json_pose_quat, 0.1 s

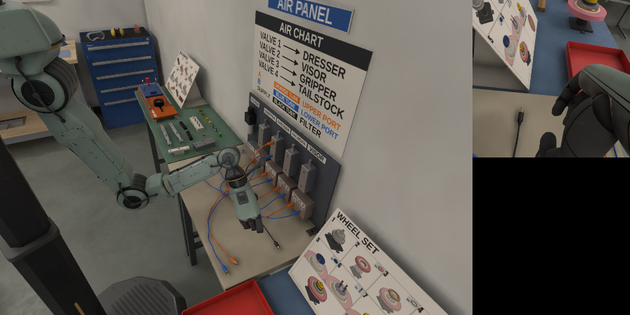R 437 -423 108, 35 -13 -93, -68 -72 -16, 16, tips 22 32 129, 23 82 131, 8 52 89, -14 49 80. Base. Camera -123 -789 889, 61 52 -60, 65 -76 1
{"arm": {"position": [0.437, -0.423, 0.108], "rotation": [0.008, -0.907, 0.375, -0.191], "gripper": 0.016, "thumb": [0.022, 0.032, 0.129], "index": [0.023, 0.082, 0.131], "middle": [0.008, 0.052, 0.089], "ring": [-0.014, 0.049, 0.080]}, "base": [0.000, 0.000, 0.000]}

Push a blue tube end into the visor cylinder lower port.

{"arm": {"position": [0.394, -0.410, 0.106], "rotation": [-0.015, -0.891, 0.419, -0.173], "gripper": 0.017, "thumb": [0.022, 0.031, 0.129], "index": [0.024, 0.081, 0.130]}}
